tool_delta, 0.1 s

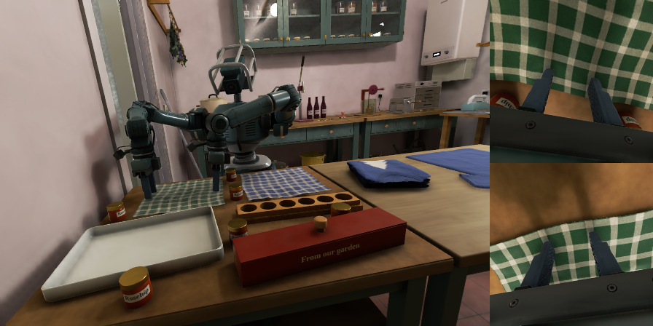R -335 262 693, 0 100 0, -12 0 99, 46. L -119 262 718, -12 99 -1, -12 0 99, 46. Base. Camera 1105, -2 26 97, 100 8 0

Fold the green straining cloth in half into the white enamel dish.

R501500513500500500500 L498501512 B500500500
